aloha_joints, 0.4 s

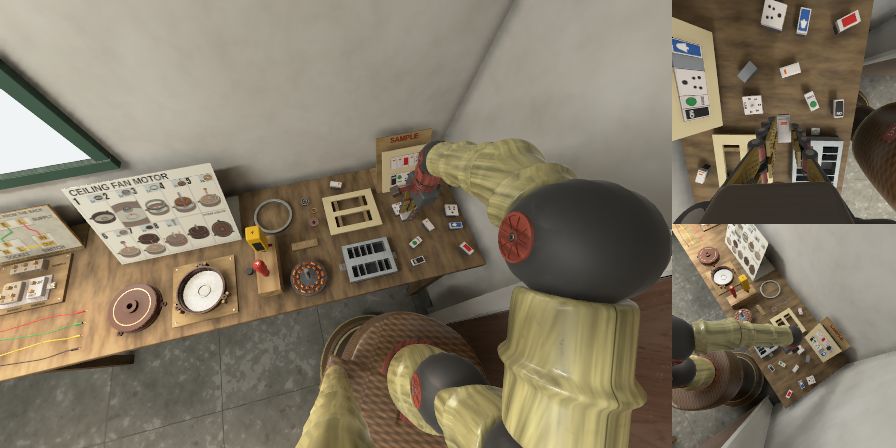R joints -16 -12 65 83 -1 43 70, 489 130 144, 1 -1 -100, -80 -60 0, 21. Torso joints 246. Camera 33 214 915, 39 15 -91, 35 -94 0
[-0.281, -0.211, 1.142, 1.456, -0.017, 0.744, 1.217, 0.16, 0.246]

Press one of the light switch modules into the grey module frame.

[-0.418, -0.279, 1.160, 1.560, -0.013, 0.701, 0.751, 0.08, 0.246]
